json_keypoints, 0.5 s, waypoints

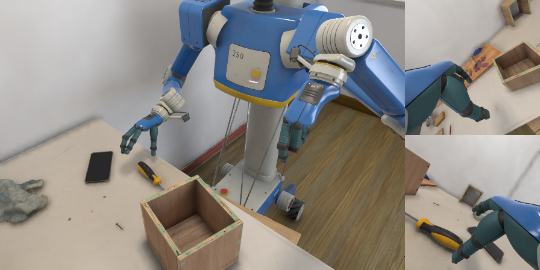R 502 -162 792, 57 15 -81, 82 -17 55, 96, tips 15 -12 123, 23 106 124, 6 106 125. L 521 340 1064, 0 2 -100, -100 1 1, 48, tips 15 -1 124, 15 -85 119, 6 -43 74. Base. Camera 1004 483 1443, -64 -49 -59, -61 79 0
{"right": {"points": [433.9, -180.0, 888.8, 454.5, -152.4, 760.0, 549.7, -171.8, 823.4], "thumb": [15.1, -12.1, 123.1], "index": [23.4, 105.5, 124.3], "middle": [6.0, 106.3, 125.3]}, "left": {"points": [521.9, 337.1, 1184.0, 487.1, 340.1, 1064.3, 555.5, 339.5, 1063.9], "thumb": [15.4, -0.7, 124.1], "index": [15.2, -85.0, 119.2], "middle": [5.7, -43.1, 74.1]}, "base": [0.0, 0.0, 0.000]}

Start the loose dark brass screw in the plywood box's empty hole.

{"right": {"points": [434.0, -179.8, 889.2, 454.5, -152.1, 760.4, 549.8, -171.4, 823.8], "thumb": [15.0, -12.0, 123.1], "index": [23.3, 105.6, 124.3]}, "left": {"points": [575.9, 227.7, 1149.2, 556.8, 235.6, 1029.5, 594.8, 234.6, 1029.4], "thumb": [16.8, -24.0, 106.5], "index": [17.3, -68.8, 108.1], "middle": [5.7, -43.1, 73.9]}, "base": [-0.1, -0.2, 0.000]}
